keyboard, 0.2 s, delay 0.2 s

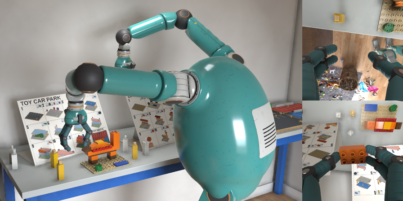R -116 394 1754, 1 100 0, -75 1 -66, 44, tips 0 -31 145, 12 30 147, -12 31 146. L -279 555 1431, -1 100 0, 81 1 59, 57, tips 0 38 146, 12 -36 146, -12 -36 147. Base. Camera 714, 1 25 97, 100 -3 0

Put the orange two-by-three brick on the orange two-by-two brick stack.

R> a8 f39 s23 e2 x15
